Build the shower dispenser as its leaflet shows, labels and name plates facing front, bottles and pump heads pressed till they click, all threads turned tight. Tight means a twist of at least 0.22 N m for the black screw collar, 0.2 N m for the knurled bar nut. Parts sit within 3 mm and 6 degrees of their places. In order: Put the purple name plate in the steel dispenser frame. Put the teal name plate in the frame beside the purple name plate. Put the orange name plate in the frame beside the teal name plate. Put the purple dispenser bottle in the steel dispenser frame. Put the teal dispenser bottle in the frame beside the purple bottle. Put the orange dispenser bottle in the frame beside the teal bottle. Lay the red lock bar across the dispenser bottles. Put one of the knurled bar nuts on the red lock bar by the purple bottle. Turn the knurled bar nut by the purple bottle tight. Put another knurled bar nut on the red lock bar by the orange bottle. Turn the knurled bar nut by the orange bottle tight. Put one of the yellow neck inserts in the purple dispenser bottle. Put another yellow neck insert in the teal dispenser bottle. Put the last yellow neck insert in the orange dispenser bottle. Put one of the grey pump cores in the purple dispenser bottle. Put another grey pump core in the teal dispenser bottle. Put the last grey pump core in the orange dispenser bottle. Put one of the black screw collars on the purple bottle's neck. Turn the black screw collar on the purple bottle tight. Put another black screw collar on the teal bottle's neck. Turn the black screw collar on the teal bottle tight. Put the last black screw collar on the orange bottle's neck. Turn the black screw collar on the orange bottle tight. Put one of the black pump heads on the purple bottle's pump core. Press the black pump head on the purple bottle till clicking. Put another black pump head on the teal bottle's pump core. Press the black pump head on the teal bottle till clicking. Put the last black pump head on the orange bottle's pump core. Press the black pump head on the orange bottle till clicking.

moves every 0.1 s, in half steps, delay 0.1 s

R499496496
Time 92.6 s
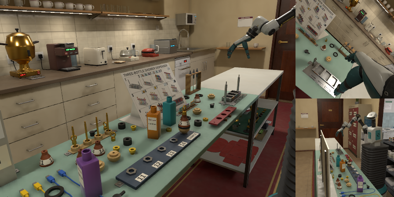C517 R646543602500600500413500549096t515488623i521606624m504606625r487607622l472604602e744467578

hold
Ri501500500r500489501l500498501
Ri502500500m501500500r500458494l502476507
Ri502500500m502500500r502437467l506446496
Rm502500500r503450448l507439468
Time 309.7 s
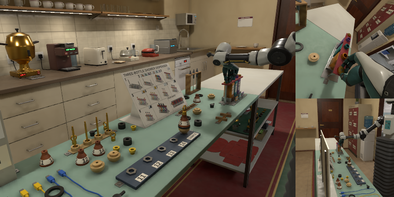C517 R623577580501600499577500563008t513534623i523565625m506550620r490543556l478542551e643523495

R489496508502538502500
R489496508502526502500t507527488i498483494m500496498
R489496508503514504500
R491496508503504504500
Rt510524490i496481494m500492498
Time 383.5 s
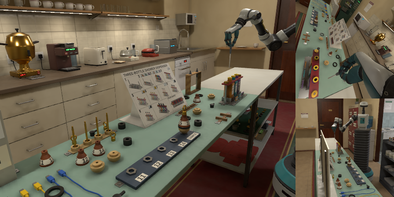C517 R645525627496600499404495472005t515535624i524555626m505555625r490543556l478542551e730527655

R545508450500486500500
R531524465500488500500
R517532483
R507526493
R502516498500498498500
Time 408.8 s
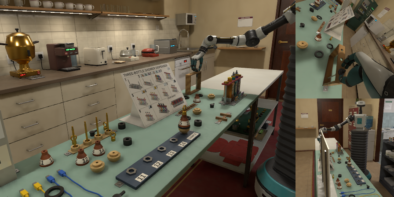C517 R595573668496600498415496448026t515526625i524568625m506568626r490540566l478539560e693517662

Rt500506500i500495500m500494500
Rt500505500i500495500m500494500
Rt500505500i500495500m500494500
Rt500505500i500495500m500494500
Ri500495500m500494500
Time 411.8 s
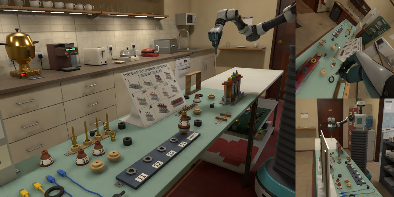C517 R620525617497600497439496421005t516536625i524557625m506556626r489543556l478542551e699512672

R552492394500480500500t499512496
R552492396498480498500
R544500408500484498500t500514496i499494498m500493497
R535516427500486500500
R524530449500490500500
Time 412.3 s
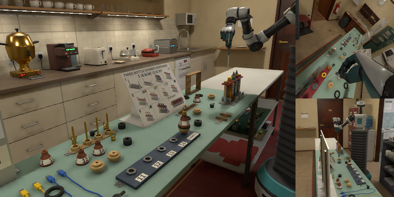C517 R631526595498600496451495413005t515537625i524557625m506556626r489543556l478542551e695528650

R514536475500494500500
R507528493
R502514500500498500500
hold
R502496498
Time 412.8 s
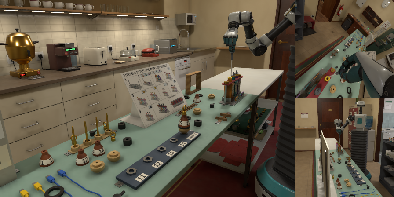C517 R632531594498600496453496412005t515537625i524557625m506556626r489543556l478542551e698533647

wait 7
R502498498
hold
hold
hold
Rt499513495
hold
hold
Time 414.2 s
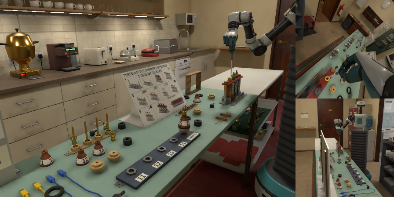C517 R632531594498600496453496412005t515537625i524557625m506556626r489543556l478542551e698533647

R498500500
R494502503
R494504503
R498504500
R502506498
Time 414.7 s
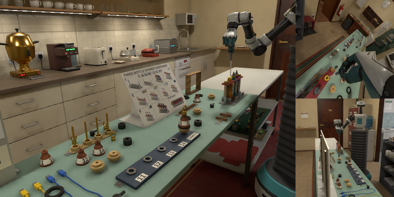C517 R630533594498600496453496412005t515536624i524557625m506556626r489543556l478542551e698533647

R502508498
R502510498
R502510498
hold
R502500498
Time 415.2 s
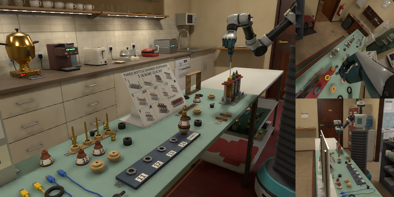C517 R631535594498600496453496412005t515536624i524557625m506556626r489543556l478542551e699534647

hold
hold
R504516497
R504538497
R504566497
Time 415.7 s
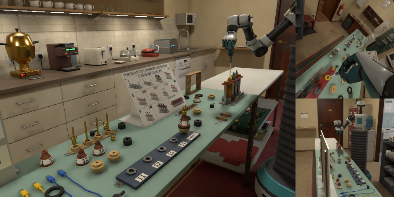C517 R631539594498600496452496412005t515537624i524557625m506556626r489543556l478542551e701535646

R504580497
R506586497
R506578497
R504560497
R502544498
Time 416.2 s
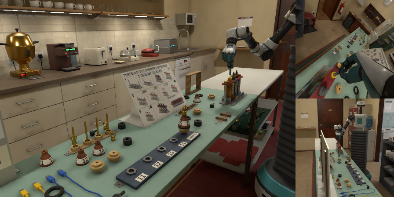C517 R631559594498600496453496412005t515536624i524557625m506556626r489543556l478542551e710542643

R502538498
R504540497
R504542497
R502536500
R502522498
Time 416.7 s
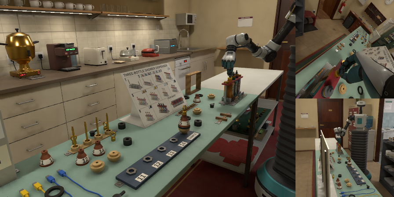C517 R631569594498600496453496412005t515536624i524557625m506556626r489543556l478542551e714545641

hold
hold
hold
Rt499506498i499497499m500496498
Rt500499500i500499500m500499500
Rt500498500i500502500m500502500
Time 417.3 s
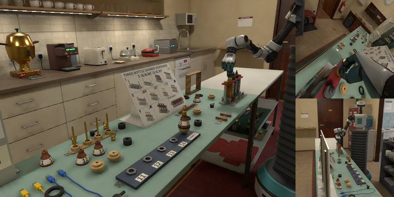C517 R631570594498600496453495412006t515536625i524557625m506556626r489543556l478542551e714545641

Rt500497500i500505500m500505500
Rt500491500i501511500m500512500r500499502l500499501
Rt500490500i500511500m500513500r501497503l501497503
Rt500493500i500507500m500508500r500498506l500499504
Rt500498500i499502500m500502500r500499504l501499503
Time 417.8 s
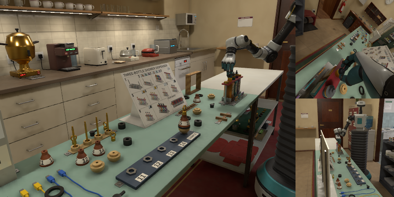C517 R631570594498600496453496412027t515526625i524568625m506569626r490540558l478540553e714545641

Rr500500503l500501504
Rr500500502l501499504
R502488498r500500502l501499504
R502470498r500500502
R495450505r500500502l500500501
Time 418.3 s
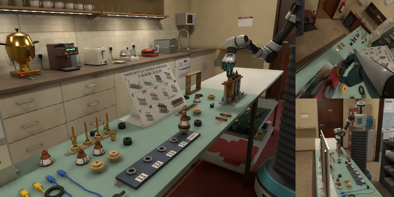C517 R631569594498600496453495412029t515525625i524569625m506569626r490540564l479539559e714545641

R484436513r500500502
R470448527
R456476540
R450500543
R453506538
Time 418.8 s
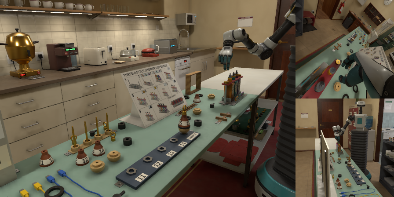C517 R624560600498600496453496412029t515525625i524569625m506569626r490540566l478539560e705538647

R470504525
hold
R500498502
hold
hold
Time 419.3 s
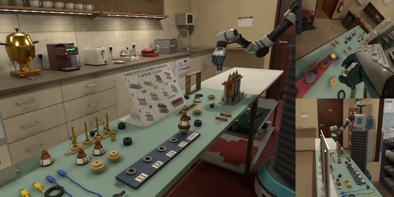C517 R619561605498600496453496412029t515525625i524569625m506569626r490540566l478539560e703536648

hold
B502501500
B505503500
B509505500
R499498494 B512507500
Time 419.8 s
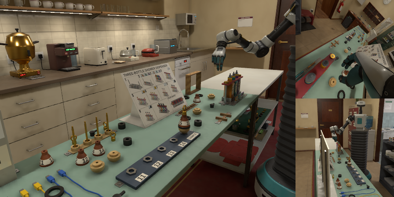C517 R618561603498600496453495412029t515525625i524569625m506569626r490540566l478539560e702536647

B516509500
B520512500
B524514500
B527515501
B530517501
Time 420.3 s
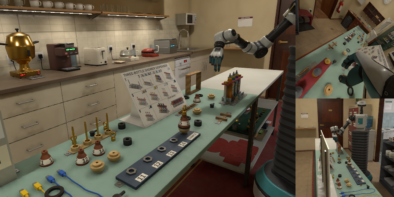C517 R610561593498600496453495412029t515525625i524569625m506569626r490540566l478539560e694536637

B533519500
B536520500
B539522500
B541524500
B544526500
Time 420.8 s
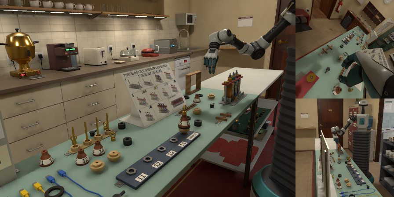C517 R596561576498600496453495412029t515525625i524569625m506569626r490540566l478539560e680536620

B546526501
B548528501
B549528501
B551529500
B553530500
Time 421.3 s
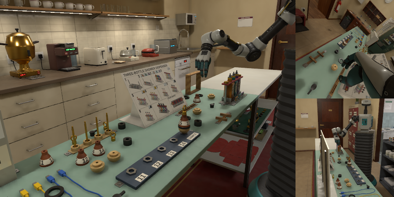C517 R578561553498600496453495412029t515525625i524569625m506569626r490540566l478539560e662536597

B553531500
B554531501
B555531501
B556532501
B556532500
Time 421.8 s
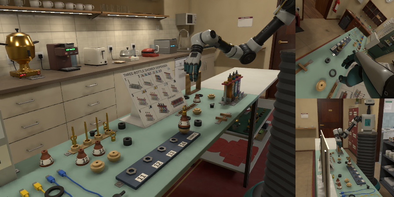C517 R557561527498600496453495412029t515525625i524569625m506569626r490540566l478539560e641536571

B556532500
B555532501
B554532501
B553530500
B551529500
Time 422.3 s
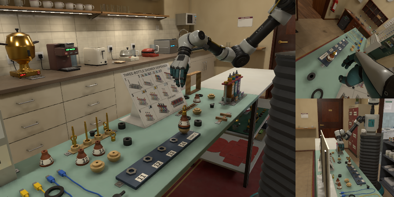C517 R537561501498600496453496412029t515525625i524569625m506569626r490540566l478539560e621536545

B551529501
B548528501
B547527500
B544525500
B542524500
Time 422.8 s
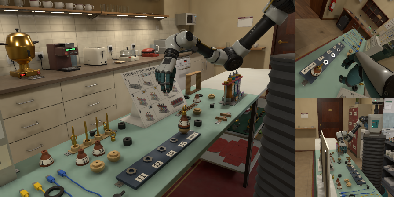C517 R519561478498600496453496412029t515525625i524569625m506569626r490540566l478539560e603536523

B540523500
B537521500
B534519501
B531518501
B528516500
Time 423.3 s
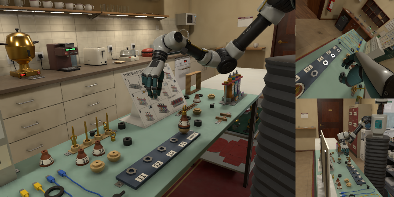C517 R505561461498600496453496412029t515525625i524569625m506569626r490540566l478539560e589536506

B524514500
B521512500
B517510500
B514508500
B510506500
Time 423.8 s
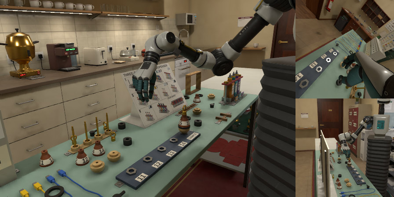C517 R498561452498600496453496412029t515525625i524569625m506569626r490540566l478539560e582536497

B506503500
hold
hold
hold
hold
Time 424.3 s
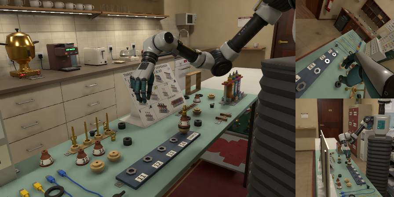C517 R497561451498600496453495412029t515525625i524569625m506569626r490540566l478539560e581536495

hold
R488512502500504500500t500495500i500505500m500505500
R473530508502508500500t500488500i500512500m500511500
R456552517502514500500
R446564519502520500500i500506500
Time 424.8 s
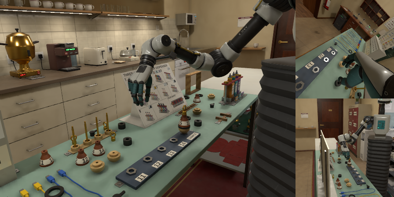C517 R491568453498600497448496415050t515515625i524580625m506579626r490540566l478539560e579536491

R439576524502524500500
R437582522504526499500
R443588521504528499500
R454592516504526499500
R471586511504522499500
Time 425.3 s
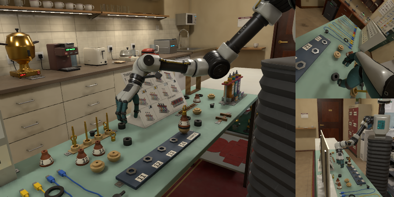C517 R478588458500600499432499427052t515513625i524580626m506580626r490540566l478539560e572535480

R485574505502518502500
R494556503502512502500
R500542502502508502500
R502520500
hold
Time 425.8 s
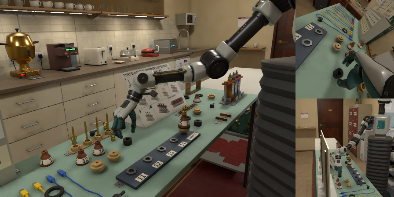C517 R475602459500600500425500434052t515513625i524580626m506580626r490540566l478539560e569534474

hold
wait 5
R504494499
hold
hold
R502496500
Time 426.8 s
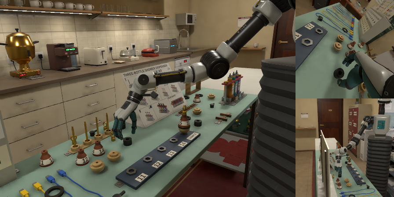C517 R475602459500600500425500434052t515513625i524580626m506580626r490540566l478539560e570534474

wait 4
R504512499
R504528501
R502534500
R500524498
R502512498
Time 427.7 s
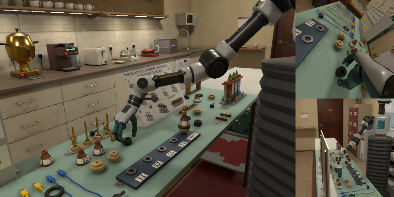C517 R475608459500600500425500434052t515513625i524580626m506580626r490540566l478539560e566532471

R504502499
hold
hold
hold
Rt500508500i500495500m500494500
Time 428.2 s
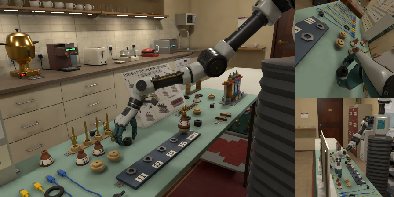C517 R475609459500600500425500434052t515513625i524580626m506580626r490540566l478539560e566532471

hold
Ri500495500m500494500
Rt500505500i500494500m500494500
Rt500505500m500494500
Ri500494500m500494500
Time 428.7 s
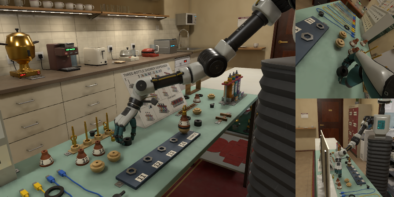C517 R475609459500600500425500434033t515523625i524572626m506570626r490540566l478539560e566532471

Rt500500499i500494500m500499500
Rt500506499i500498500m500497499
Rt501515496i499496498m500494497r500501498l501501498
Rt502523494i499492497m500490496r500500497
Rt502523493i499490497m500489496r500500497l501500497
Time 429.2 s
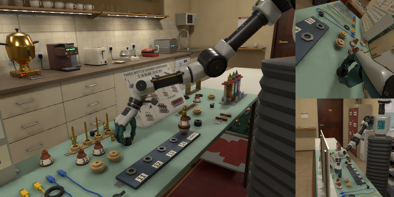C517 R475609459500600500425500434029t515525624i524570625m506569625r490540564l479540558e566532471

Rt502522494r500500497l500500498
R504484499r500500497l500500498
R504466499r500500497l500500498
R502442500r500500497l501501498
R502420500
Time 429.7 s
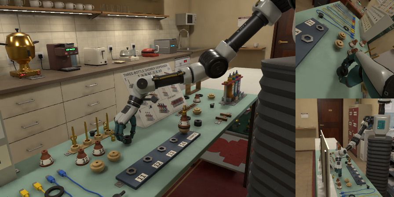C517 R475604459500600501425500434029t516525624i524570625m507569625r490540560l479540555e569534473

R502402500r500501497l500501498
R500392500
R497388505
R491386506i498489498r500501499l500501498
R487384510
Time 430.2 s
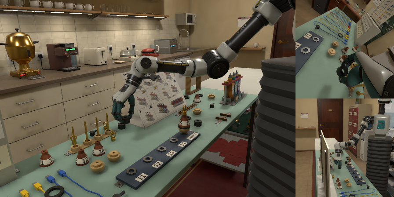C517 R474579460499600501425500434029t516525624i524570625m507569625r490541557l478541552e571534481

R486386512
R488394514r499501499
R488402512
R491418508
R493430507
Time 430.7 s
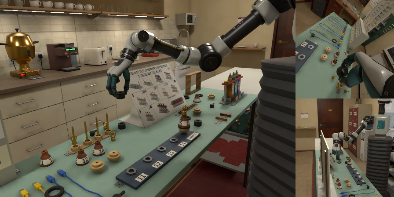C517 R470554463500600500425500434029t516525624i524570626m507569625r490542556l478542551e564526484

R497454505
R498474502
hold
hold
hold
B500500498
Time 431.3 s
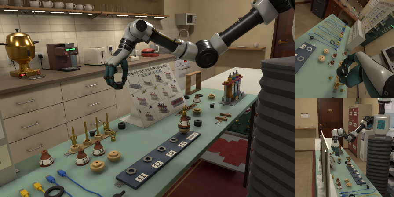C517 R470549464500600500425500434029t516525624i524570626m507569625r490542556l478542551e562524485

B500499493
B500499485
B499498477
B499498468
B499497461
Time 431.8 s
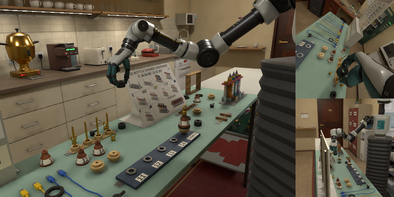C517 R473549478500600500420500440029t516525624i524570626m507569625r490542556l478542551e566524490

B499496453
B498496446
B498496441
B498495435
B498494429
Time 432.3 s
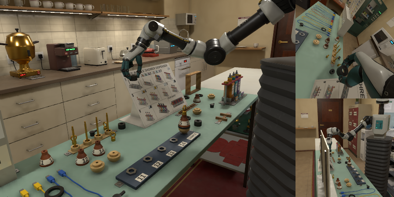C517 R487549510500600500411500455029t516525624i524570626m507569625r490542556l478542551e581524506

B497494424
B497494421
R504496497 B497494418
B497494415
B497493414
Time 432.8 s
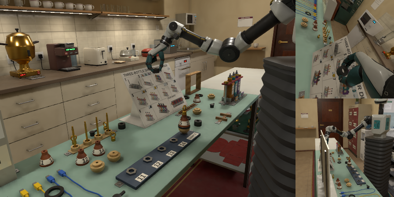C517 R519549555500600500401500483029t516525624i524570626m507569625r490542556l478542551e609524524

B498493413
B498493412
B497494413
B497494417
B497494417
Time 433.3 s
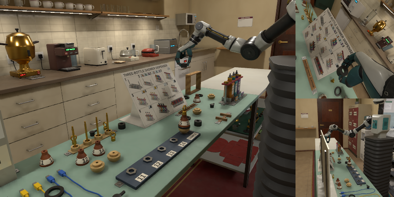C517 R566549590500600500401500514029t516525624i524570626m507569625r490542556l478542551e642524533

B497494421
B497494425
B498494430
B498495435
B498496440
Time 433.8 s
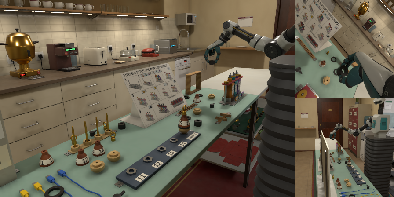C517 R614549607500600500408500540029t516525624i524570626m507569625r490542556l478542551e671524532

B498496447
B499496454
B499497461
B499498469
B499498477
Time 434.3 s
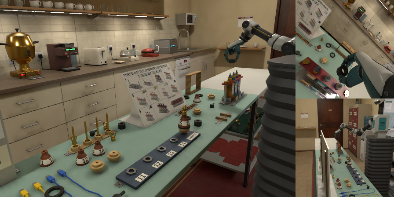C517 R645549611500600500416500555029t516525624i524570626m507569625r490542556l478542551e689524528

B500499486
B500500494
hold
hold
hold
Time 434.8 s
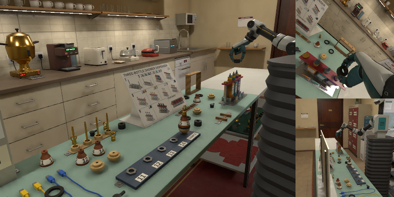C517 R648549611500600500417500556029t516525624i524570626m507569625r490542556l478542551e691524527

hold
R508504513500502500500
R517516528500506500500
R520532535500510500500
R517544532500510500500
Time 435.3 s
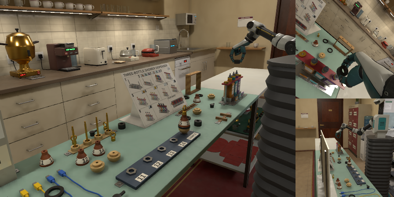C517 R651554617500600499420501560029t516525624i524570626m507569625r490542556l478542551e690522529

R511542518502508500500
R505534505502506500500
R499520496
hold
R499496496
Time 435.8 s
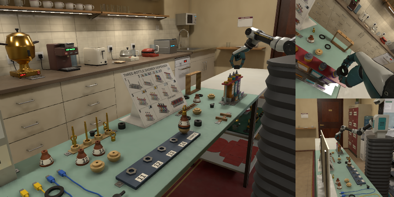C517 R652560619500600500422500562029t516525624i524570626m507569625r490542556l478542551e688523528

hold
hold
Rt502521494i498488496r500501500
hold
hold
hold
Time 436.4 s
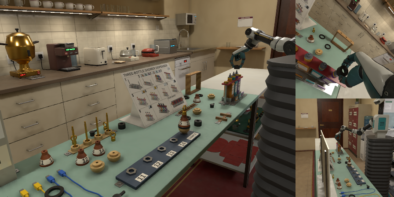C517 R652560619500600500422500562029t516525624i524569625m506568625r490543556l478542551e688523528

hold
R502512498
R502526498
R499534496
R499528496
R499520496
